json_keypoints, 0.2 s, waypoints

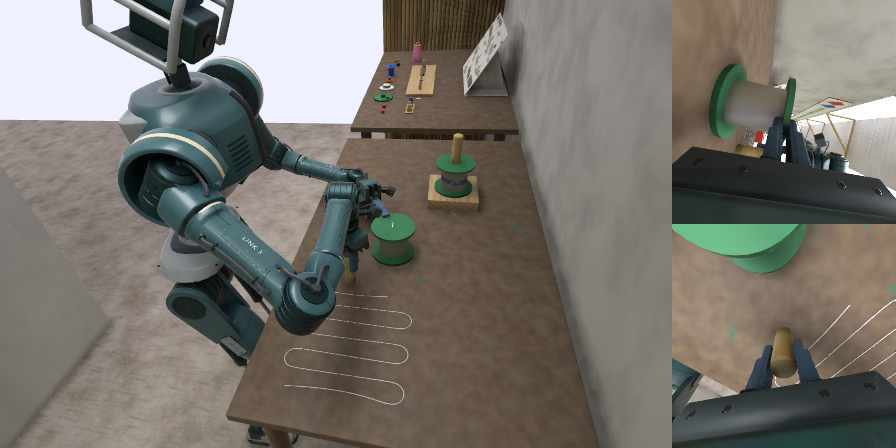R 337 -85 59, 0 0 -100, 65 -76 0, 28. L 441 61 88, 34 -94 0, 0 1 100, 7. Base. Camera 378 -815 765, -7 78 -62, 100 1 -9
{"right": {"points": [337.8, -85.1, 178.6, 321.7, -67.2, 58.6, 352.7, -103.3, 58.5]}, "left": {"points": [400.3, 174.2, 87.3, 441.0, 61.4, 101.4, 440.9, 61.2, 74.4]}, "base": [0.0, 0.0, 0.000]}

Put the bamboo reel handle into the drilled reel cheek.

{"right": {"points": [339.6, -84.8, 202.1, 332.4, -77.2, 82.1, 345.5, -92.4, 82.1]}, "left": {"points": [400.1, 174.2, 86.4, 441.0, 61.4, 97.0, 440.7, 61.3, 75.7]}, "base": [0.0, -0.2, 0.000]}
